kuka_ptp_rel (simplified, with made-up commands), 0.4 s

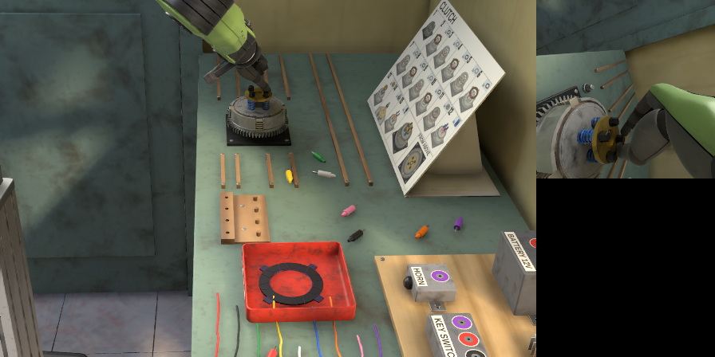R joints -29 54 88 -12 13, 381 -533 106, 27 -54 -80, 93 37 6, 4, tips 15 33 124, 16 61 125, 7 44 74, -10 40 66. Torso joints 918. Base. Camera -1148 -604 814, 85 3 -53, 5 -100 3

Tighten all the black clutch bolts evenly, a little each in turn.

PTP_REL {A1 4.76, A2 -3.36, A3 3.45, A4 -17.84, A5 7.72}
GRIP(0.0)
SET_thumb({thumb_x 2.0, thumb_y 17.3, thumb_z -6.9})
SET_index({index_x 3.0, index_y -16.8, index_z -7.5})
SET_middle({middle_x 0.1, middle_y 0.1, middle_z -4.2})
SET_ring({ring_x 0.1, ring_y -0.8, ring_z -4.4})
